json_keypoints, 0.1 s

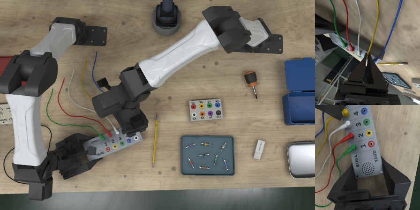R 441 -205 19, -18 48 -86, 92 39 2, 65. L 362 -122 52, 55 -3 -83, -46 82 -34, 6. Camera 453 -12 1000, -16 -1 -99, -5 100 0
{"right": {"points": [462.4, -262.6, 121.5, 401.3, -221.1, 17.8, 479.9, -188.1, 19.7]}, "left": {"points": [295.6, -118.0, 152.0, 355.9, -111.6, 47.6, 367.8, -132.6, 56.3]}}

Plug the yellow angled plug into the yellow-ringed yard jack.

{"right": {"points": [462.4, -262.5, 121.7, 405.9, -218.9, 18.2, 475.4, -190.1, 19.7]}, "left": {"points": [296.3, -117.8, 155.2, 357.9, -113.7, 51.8, 367.1, -130.1, 58.6]}}
